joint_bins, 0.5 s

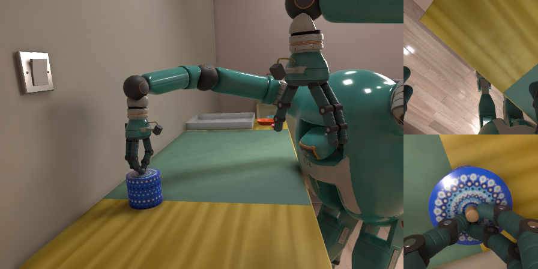R joints 122 46 -103 50 118 -81 -10, 665 -202 988, 6 5 -100, 82 57 8, 1, tips 0 -10 145, 12 14 147, -12 2 144. L joints 144 77 -97 100 -58 97 -39, 452 229 1135, 0 0 -100, 0 -100 0, 126, tips 0 75 145, 12 -74 147, -12 -74 147. Torso joints 430. Base. Camera 895 648 1268, -45 -87 -22, -88 47 -6

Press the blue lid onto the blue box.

136 128 133 122 128 114 126 47 128 116 129 128 141 129 128 143 130 128 128 128 128 128 128 128 255 128 128 128 128 128 128 128 128 128 128 128 128 128
